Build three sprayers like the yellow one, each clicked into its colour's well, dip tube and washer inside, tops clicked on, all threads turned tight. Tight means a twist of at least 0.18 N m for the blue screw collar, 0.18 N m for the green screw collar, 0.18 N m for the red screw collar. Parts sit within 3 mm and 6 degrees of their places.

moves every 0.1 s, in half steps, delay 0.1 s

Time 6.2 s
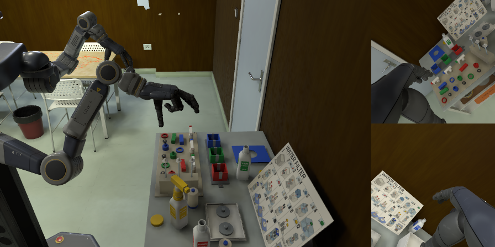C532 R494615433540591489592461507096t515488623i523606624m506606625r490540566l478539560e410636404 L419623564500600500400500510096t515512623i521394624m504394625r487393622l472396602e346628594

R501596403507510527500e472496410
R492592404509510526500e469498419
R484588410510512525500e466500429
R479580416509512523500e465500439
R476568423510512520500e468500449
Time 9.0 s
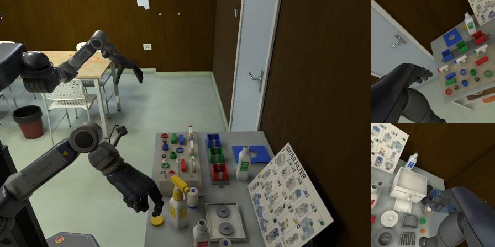C532 R469647375505600496593494464056t515510624i524579625m506582625r490540566l478539560e383636357 L429646574500600499403499476096t515512623i521394624m504394625r487393622l472396602e344639591

R424494426496522495500t500510500i500495500m500495500 L528580529502468499500e502542486
R423494425496522495500t500504500i500497500m500495500 L527576527502470499500e505540486
R423494425495520496500t501510498i499493499m500494498r500500499l501500499 L521564522502474499500e506532488
R422494426496520498500t500502500i500499500m500497500 L515552517502480499500e505524489
R422494426498522497500t500510498i500495499m500495499 L508536511502486499500
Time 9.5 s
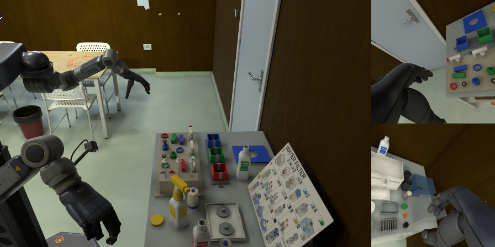C532 R449645354508599490584488447030t516523624i523568625m506570624r490540566l479539560e365641348 L437667581500600500413500451096t515512623i521394624m504394625r487393622l472396602e345650588

R423494425496522495500t499499501i500503501m500502501e433512486 L505522506500490500500
R423494425495520496500e433510489 L501510502
R424494426495520496500t500496501e434512494 L498502501
R424494426496520495500i500501500e437512499
R423492428496522495500
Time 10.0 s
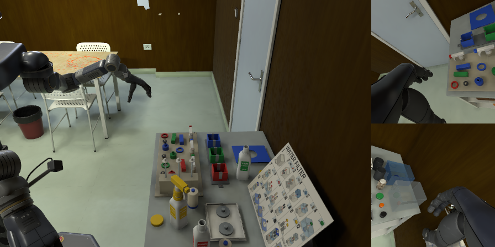C532 R429644333510598485571482432032t515524624i523570626m506571625r490540566l479539559e346645344 L438671583500600500416500446096t515512623i521394624m504394625r487393622l472396602e346652586

R422494426495522496500
R424494426495520496500
R424494426496520495500e447508509
R424494426496522495500e450504509
R423494425495522496500e455506510
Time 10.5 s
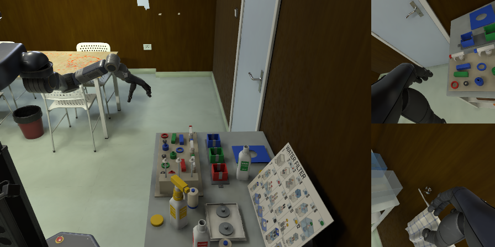C532 R408642312511597480555477420033t515523624i523571626m506571625r490540566l479539559e330649346 L438671583500600500416500446096t515512623i521394624m504394625r487393622l472396602e346652586

R423494428495520496500e461506511
R427494430496520495500e475516513
R431492432496520495500e501530514
R439496443498518497500e514532512
R453498455496514498500e514524509
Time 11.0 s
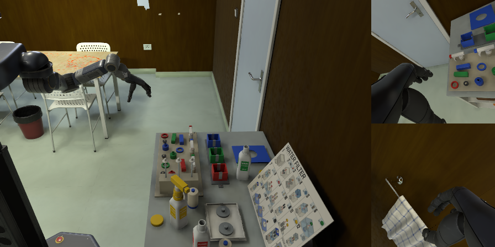C532 R389641292511596474537472412033t515523624i523571626m506571625r490540566l479539559e322653349 L438671583500600500416500446096t515512623i521394624m504394625r487393622l472396602e346652586

R469498471496508498500e510516507
R479498485497504500500e511512505
R489498495
R496500498500502500500
hold
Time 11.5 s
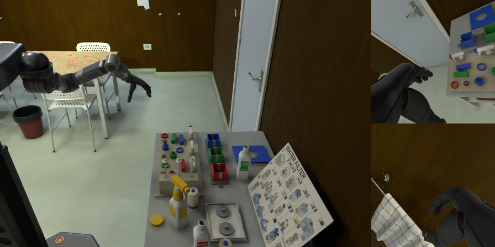C532 R383641286510596472532470410033t515523624i523571626m506571625r490540566l479539559e325658351 L438671583500600500416500446096t515512623i521394624m504394625r487393622l472396602e346652586

hold
hold
hold
R498498504
L497498502
hold
